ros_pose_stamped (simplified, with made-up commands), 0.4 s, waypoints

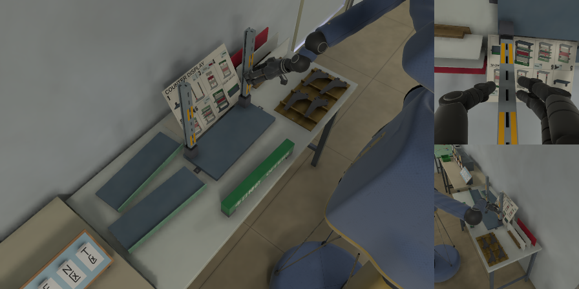R 772 -276 241, 78 10 -62, -8 99 6, 42, tips 0 -33 176, 15 31 178, -15 31 178. Base. Camera 87 741 1399, 38 -43 -81, -76 -66 -1
pose: {position: {x: 0.7719, y: -0.2761, z: 0.2411}, orientation: {x: -0.026, y: 0.899, z: 0.044, w: 0.434}}
gripper: {position: 0.0420}
thumb: {thumb_x: 0.0000, thumb_y: -0.0331, thumb_z: 0.1764}
index: {index_x: 0.0152, index_y: 0.0313, index_z: 0.1783}
middle: {middle_x: -0.0152, middle_y: 0.0315, middle_z: 0.1782}
base: {forward: 0.0000, left: 0.0000, turn_left: 0.000}

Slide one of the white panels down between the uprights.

pose: {position: {x: 0.7289, y: -0.2946, z: 0.2635}, orientation: {x: 0.053, y: 0.914, z: 0.069, w: 0.396}}
gripper: {position: 0.0245}
thumb: {thumb_x: 0.0000, thumb_y: -0.0270, thumb_z: 0.1755}
index: {index_x: 0.0152, index_y: 0.0241, index_z: 0.1775}
middle: {middle_x: -0.0152, middle_y: 0.0258, middle_z: 0.1773}
base: {forward: -0.0004, left: 0.0008, turn_left: 0.001}
